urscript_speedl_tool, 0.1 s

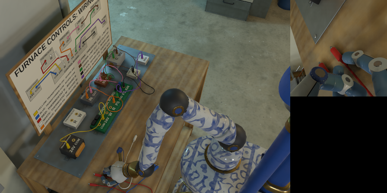R -179 1205 537, -74 65 18, 63 76 -15, 24, tips 0 29 102, 13 7 146, -14 8 146. Base. Camera 2071, 1 77 63, 100 -1 0

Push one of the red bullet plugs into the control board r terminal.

speedl(in_tool([-0.007, 0.017, 0.038, 0.00, 0.00, 0.00]), a=5)
rq_move(212)
set_thumb([0.000, 0.000, 0.000])
set_index([0.000, 0.000, 0.000])
set_middle([0.000, 0.000, 0.000])
set_base([0.000, 0.000, 0.00])
